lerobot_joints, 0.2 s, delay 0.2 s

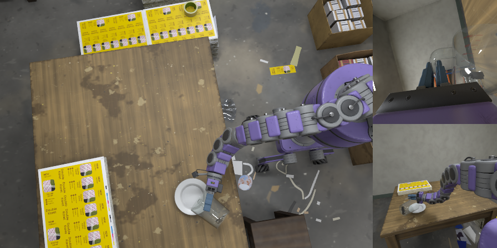R joints -23 32 11 14 113 28 123, 706 355 186, 37 93 4, -7 7 -100, 12. Torso joints 176. Base. Camera 782 269 1561, -3 -21 -98, -99 13 0
{"j1.pos": -22.6, "j2.pos": 32.0, "j3.pos": 10.7, "j4.pos": 13.8, "j5.pos": 112.6, "j6.pos": 27.6, "j7.pos": 122.6, "grip.pos": 13, "t1.pos": 175.7, "forward.pos": 0.0, "left.pos": 0.0, "turn_left.pos": 0.0}

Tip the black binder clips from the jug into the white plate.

{"j1.pos": -22.2, "j2.pos": 32.2, "j3.pos": 10.5, "j4.pos": 13.6, "j5.pos": 113.0, "j6.pos": 27.8, "j7.pos": 124.1, "grip.pos": 0, "t1.pos": 175.7, "forward.pos": 0.0, "left.pos": 0.1, "turn_left.pos": 0.0}
